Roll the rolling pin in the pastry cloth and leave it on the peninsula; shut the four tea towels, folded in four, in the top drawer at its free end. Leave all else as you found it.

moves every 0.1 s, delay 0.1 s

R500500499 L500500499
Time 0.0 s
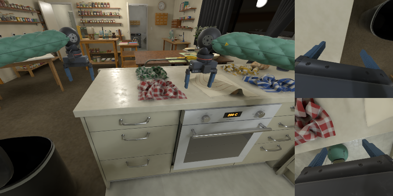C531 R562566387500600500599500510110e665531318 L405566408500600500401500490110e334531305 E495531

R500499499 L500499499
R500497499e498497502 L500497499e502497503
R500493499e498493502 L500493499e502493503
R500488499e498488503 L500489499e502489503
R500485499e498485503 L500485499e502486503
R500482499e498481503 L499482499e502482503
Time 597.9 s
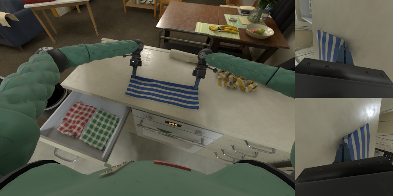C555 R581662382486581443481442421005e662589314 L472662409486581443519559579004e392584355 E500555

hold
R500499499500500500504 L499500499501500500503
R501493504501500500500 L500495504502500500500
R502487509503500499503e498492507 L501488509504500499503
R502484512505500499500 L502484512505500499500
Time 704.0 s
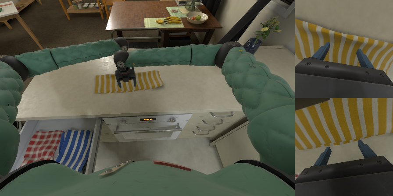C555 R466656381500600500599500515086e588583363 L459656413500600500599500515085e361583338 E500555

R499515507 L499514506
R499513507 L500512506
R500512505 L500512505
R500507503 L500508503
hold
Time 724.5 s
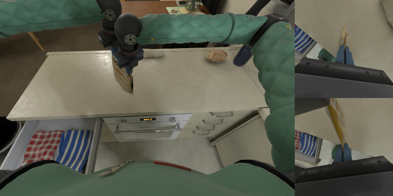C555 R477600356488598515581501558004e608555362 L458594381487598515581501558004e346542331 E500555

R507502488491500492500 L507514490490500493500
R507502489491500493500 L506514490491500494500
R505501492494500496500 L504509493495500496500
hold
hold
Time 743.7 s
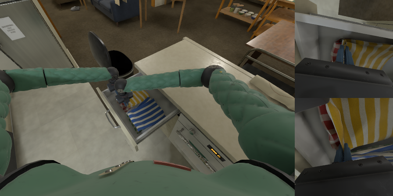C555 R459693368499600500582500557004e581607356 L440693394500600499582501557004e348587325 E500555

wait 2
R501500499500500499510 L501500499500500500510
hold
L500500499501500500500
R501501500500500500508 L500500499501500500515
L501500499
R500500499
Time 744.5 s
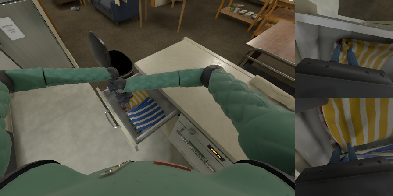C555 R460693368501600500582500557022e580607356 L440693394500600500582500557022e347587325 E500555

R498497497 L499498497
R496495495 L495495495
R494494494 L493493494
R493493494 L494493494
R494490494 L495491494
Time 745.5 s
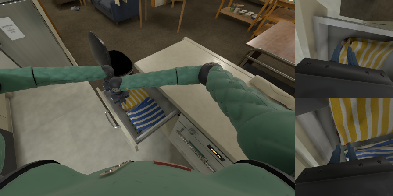C555 R454685364500600500582500557022e577604358 L434685389500600500582500557022e341583319 E500555

R510469505 L511469506e503487508
R510469506 L510469506e503486508
R510469506 L510468506e503486508
R510469505 L510469505
R510468506 L510468506
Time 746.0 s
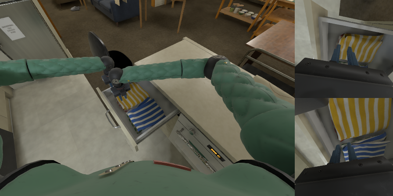C555 R458669367500600500582500557022e582595361 L438669392500600500582500557022e341576322 E500555

R510468506 L510468506
R510469506 L510469506
R509471505 L509471505
R506482503 L506481503
hold
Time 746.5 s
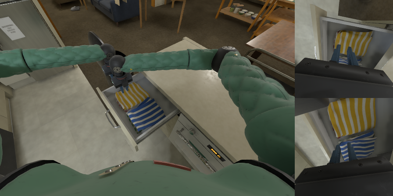C555 R462652370500600500582500557022e587586363 L443652396500600500582500557022e342570325 E500555

hold
R500500499
hold
hold
hold
L502500498
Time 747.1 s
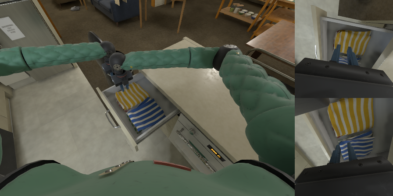C555 R463651371501600500582500557022e587585363 L443651396500600500582500557022e343570325 E500555

hold
hold
hold
R517492499501502500503 L489501487504499495497
R533484499501505500505 L476501475508498489494e463500457
R540479498500506501500 L467500468510497487500e453497442
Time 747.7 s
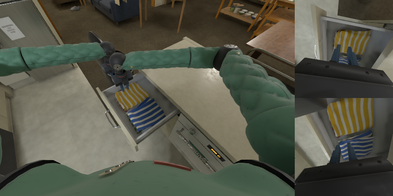C555 R465650370501600500582499557023e589584362 L442651394502600502582497557022e340570322 E500555

R539480497500505501503 L468499468510497487491
R541481499500505500500 L469501469509498487500
R541482500500505500504 L471502472509498487500
R540485500500506500500 L478508478508499488500
R538487499500506500504 L486513484507500489497
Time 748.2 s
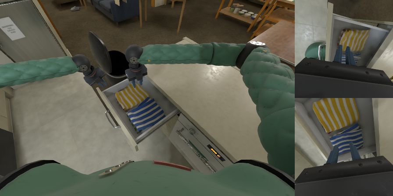C555 R486639371500600501588500548034e611578358 L426651379525595520575468558012e318568290 E500555

R538489500499506500500 L490517488507500490500
R539489500499506500504 L490518488508500490500
R538489499500505499500 L491517487507500491500
R538489499500505499504 L491516486507500491500
R539489499500506500500 L490517486507500490500
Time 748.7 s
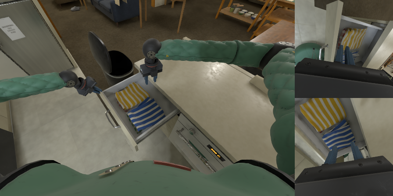C555 R505633372500600501592500539042e629573350 L419659372541585532568448552007e311568273 E500555

R538489499500506500504 L490517487507500490493
R538489500500506500500 L491517488507500490500
R539489500500506500500 L491518488508500490500
R541491500500506500500 L495522492508499491500
R541493500500505500505 L500526496507500491500
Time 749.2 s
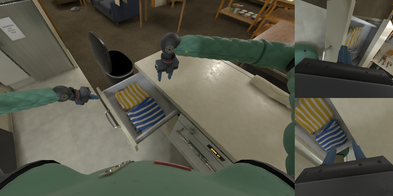C555 R525626372500600501596500528050e646569339 L414668366555572542557430544000e308568262 E500555

R532497500500504500500 L504522499505500493500
R520499500500503500500 L502513500504500496500
R514499499 L502509499503500497500
R514498499500502499500 L502509498502500497500
R514498499500502500500 L502509498502500497500
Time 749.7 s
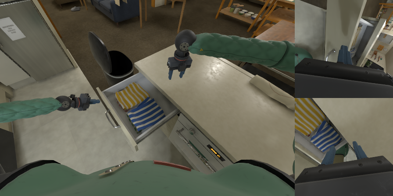C555 R540624373500600501598500522055e658567328 L414678365563561549548421537000e309573262 E500555

R514499499500502500500 L502510499502500497500
R515499499500502500503 L502509499503500497500
R514499500 L502509499503500497500
R513499500500501500500 L500509499502500498500e503518491
R512499499500502500500 L501508499502500498500e503516493
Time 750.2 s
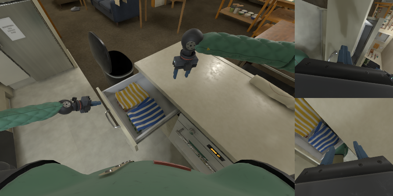C555 R546623373500600501598500519058e663566324 L414683365566556551544417534000e310584256 E500555

R512499499 L502507500502500497500
R512499499500502500500 L503509499502500497500
R512499499 L502508499503500498500
R513499499500502500503 L502508499503500498500
R514499499 L501509499502500497500e511537475
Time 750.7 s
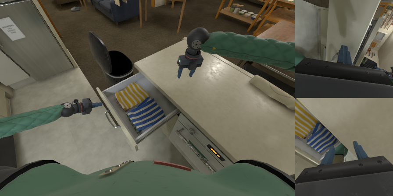C555 R552622374500600501599500516058e666565320 L415686366568551552541414531000e312592251 E500555

R515499500500502500500 L501509499502500497500e514540472
R516499500500502500500 L501511498503499497500e516541471
R516498499500502500500 L501511499503499496500e518541472
R516499499500502500500 L501511499503500496500e522543472
R513499499500502500500 L500509499502500497500e521536476
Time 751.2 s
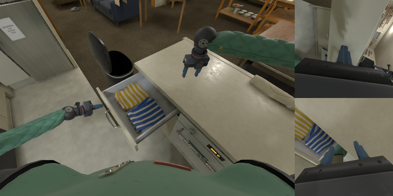C555 R560621374500600500599500512061e671563313 L415691365571544555535410527000e322616234 E500555

R507500499 L500505499e513521487
Le504507497
hold
hold
hold
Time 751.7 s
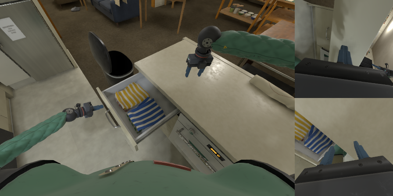C555 R562621374500600500599500511061e672563312 L414693365572542555533409526000e325621231 E500555

L506500502e504507502
R501500499 L511501506e509514503
L513501509e512517504
L512499510501500501500e512516504
L512499509
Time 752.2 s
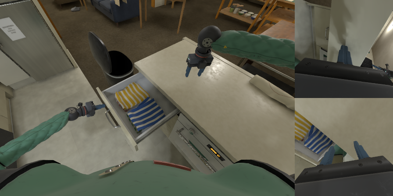C555 R562621374500600500599500511061e672563312 L418694368572542555533409526000e328626231 E500555

L513500509
L516500511
L519500513
L520500514
L521500514
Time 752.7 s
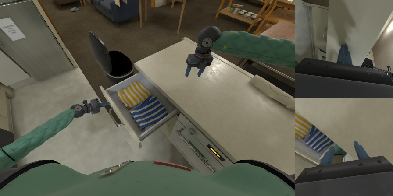C555 R562621374500600500599500511061e672563312 L425694374571542556534409526000e331631237 E500555

L522500516e507508524
L525500518e509509527
L527500519e512510527
L528500519
L528499519
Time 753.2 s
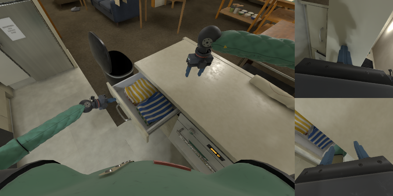C555 R562621374500600500599500511061e672563312 L437693383571543556534409526000e335634249 E500555

L527500519
L528500519
L528500519
L527499519
L527500519
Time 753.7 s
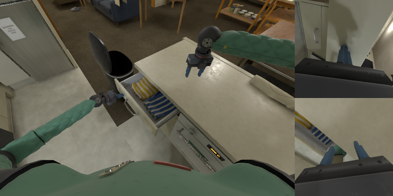C555 R562621374500600500599500511061e672563312 L451694393571542556534409526000e344641261 E500555

L528500519
L528500519
L527499519
L527499520
L528500520
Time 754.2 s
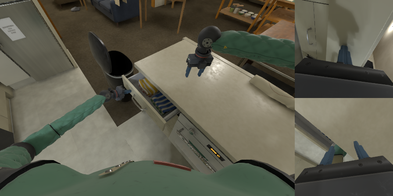C555 R562621374500600500599500511061e672563312 L465694404571543556534410526000e355648271 E500555

L527500520
L526500519
L527499519
L527499519
L526500518
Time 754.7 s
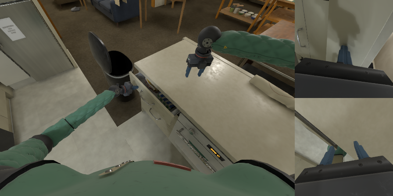C555 R562621374500600500599500511061e672563312 L479694415571543556534410526000e367653282 E500555

L521500515
L515500510
L512500508
L513500508
L513500509
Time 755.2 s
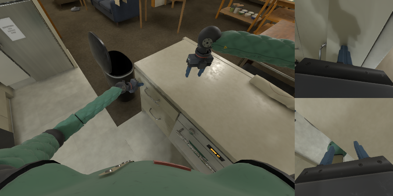C555 R562621374500600500599500511061e672563312 L488694422571543556534409526000e377656290 E500555

L513500508
L508500505
hold
hold
hold
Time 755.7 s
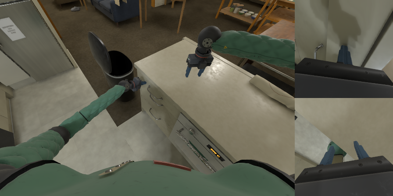C555 R562621374500600500599500511061e671563311 L493694426571542556534409525000e381656293 E500555

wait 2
L497500500
hold
L497499499
hold
L499500499
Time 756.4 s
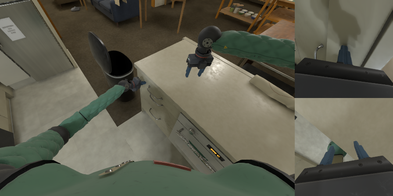C555 R562621374500600500599500511061e672563311 L493693426572542556534409525000e380656293 E500555

hold
L501500500
L502500501
L504500502
L504500503
L505500504
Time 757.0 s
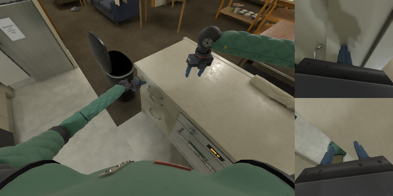C555 R562621374500600500599500511061e672563312 L493693426572542556534409525000e381656294 E500555

L505501503
L505501503
L505501503
L506501503
L505501503e509503504
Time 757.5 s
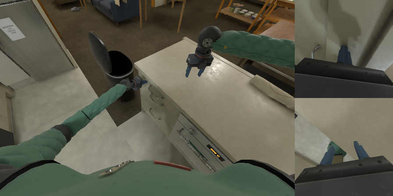C555 R562621374500600500599500511061e672563312 L496693428572542556534409525000e384656296 E500555

L505500502
L504500502
L504499502500500499500
L504500502
L504500503
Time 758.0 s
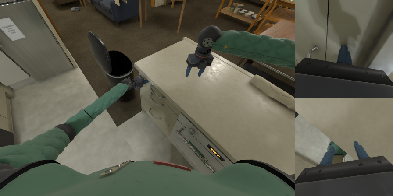C555 R562621374500600500599500511061e671563311 L499693430572542556534409525000e387657297 E500555

L499500499
hold
hold
hold
hold
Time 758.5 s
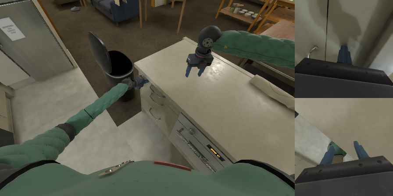C555 R562621374500600500599500511061e671563311 L499693430572542555533409525000e387657297 E500555

hold
R499500499500500500503 L490498493500500500510
R499500499500500500506 L482497486500500500513
L476496481
R498500498500500500503 L477496480500500500507
R499500499 L478496481
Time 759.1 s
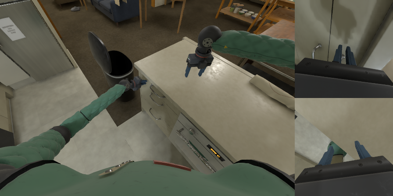C555 R562621374500600500599500511067e671563311 L493692426572542556533409526013e381656293 E500555

L478496481499500500512
L477491480499500501500
R499500499500500500504 L476486478498501503512
L475485477497501504500e476491485
L474483478497500504512
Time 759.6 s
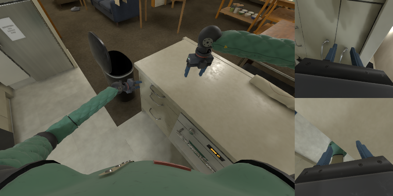C555 R562621374499600500599501511074e672563311 L481688415571545555536411527044e368653284 E500555

L475484477497500503500
R499501499500500499504 L475484478497500503512
L475484477497500504500
L475484476497500504512
L474483477497501504500
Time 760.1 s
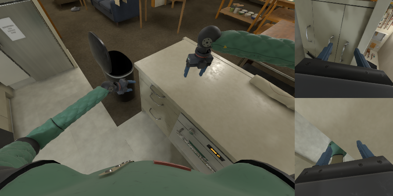C555 R562621374500600500599500511078e671563312 L469679404567553552542415532068e355646276 E500555

R500500498 L476484479498501503500
L485490486
R500500499501500500503 L496498494499500500500
L500501499
hold
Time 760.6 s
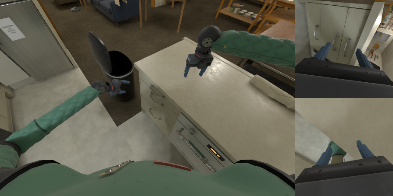C555 R562621374500600501599500511081e672563312 L460673396565557550545418535080e345639270 E500555

hold
hold
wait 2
L502501499
hold
hold
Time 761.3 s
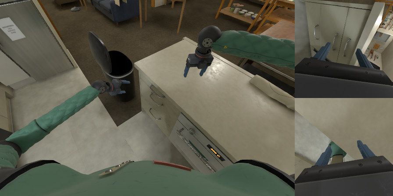C555 R562621374500600501599500511081e672563312 L460673396565557550545418535080e345639270 E500555

L500500499
hold
hold
hold
hold
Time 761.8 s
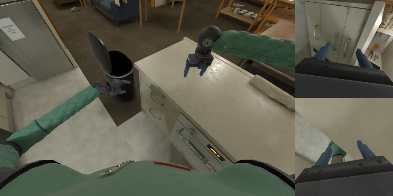C555 R562621374500600501599500511081e672563312 L460673396565557550545418535080e345639270 E500555

hold
hold
hold
hold
hold
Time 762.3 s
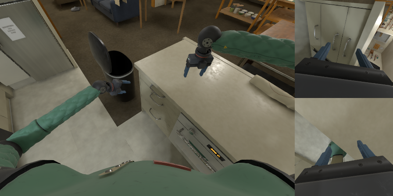C555 R562621374500600501599500511081e672563312 L460673396565557550545418535080e345639270 E500555

done
